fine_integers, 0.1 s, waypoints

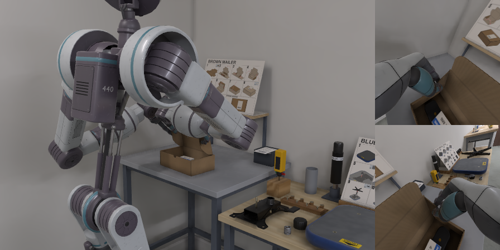R 635 224 176, 65 27 -71, 31 -95 -8, 0, tips 25 48 153, 32 69 156, 6 64 153. L 647 448 177, 61 -34 -72, -41 -91 8, 0, tips 24 -48 153, 27 -70 156, 6 -65 153. Base. Camera -736 -1053 637, 69 69 -21, 71 -70 0
63494,22445,17631,-27128,-3838,-10942,0,2496,4802,15276,3221,6927,15616,588,6418,15338,64741,44845,17750,26658,-5315,10518,0,2379,-4803,15256,2721,-6971,15600,595,-6463,15344,0,0,0

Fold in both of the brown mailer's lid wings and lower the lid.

62417,23143,16457,-26693,-4179,-11925,0,2296,6302,14676,2887,5153,14897,599,6241,15237,63771,44386,16396,26156,-5598,11488,91,2446,-6079,14768,2869,-5163,14926,594,-6262,15184,2,9,2
